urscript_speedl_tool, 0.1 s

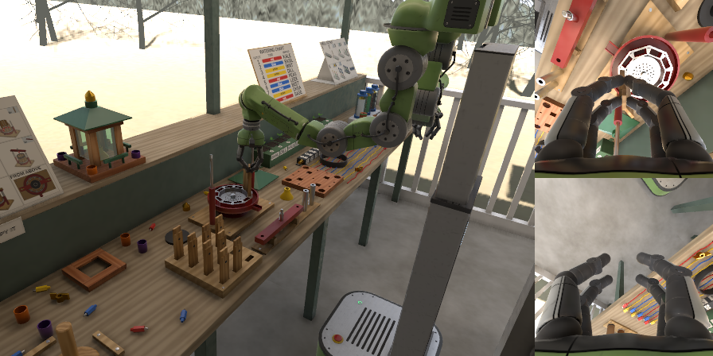R 770 584 1700, 0 100 0, -98 0 -18, 35, tips 18 -26 147, 18 26 147, -18 26 147, -18 -26 147. L -38 576 1245, -1 100 0, -100 -1 -5, 0, tips 18 6 146, 18 -7 146, -18 -9 147, -18 10 147. Base. Camera 785, 2 44 90, 100 -5 0

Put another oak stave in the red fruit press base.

speedl(in_tool([0.000, 0.000, 0.000, 0.00, 0.00, 0.00]), a=5) # right
rq_move(183) # right
set_thumb([0.000, 0.000, 0.000]) # right
set_index([0.000, 0.000, 0.000]) # right
set_middle([0.000, 0.000, 0.000]) # right
set_ring([0.000, 0.000, 0.000]) # right
speedl(in_tool([-0.002, 0.000, 0.019, 0.00, 0.00, 0.00]), a=5) # left
rq_move(254) # left
set_thumb([0.000, 0.000, 0.000]) # left
set_index([0.000, 0.000, 0.000]) # left
set_middle([0.000, 0.000, 0.000]) # left
set_ring([0.000, 0.000, 0.000]) # left
set_base([0.000, 0.000, 0.00])
